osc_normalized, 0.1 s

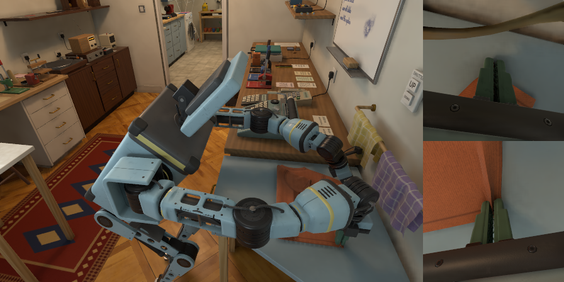R 709 -188 754, 0 0 -100, 100 -1 0, 4. L 814 83 758, 58 0 -81, 0 -100 0, 3. Base. Camera 424 -732 1459, -18 82 -55, 98 19 -4

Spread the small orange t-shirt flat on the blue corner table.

[0.000, 0.000, 0.003, 0.000, 0.000, 0.000, 0.94, -0.004, 0.000, 0.010, 0.000, 0.000, 0.000, 0.95, 0.000, 0.000, 0.000]
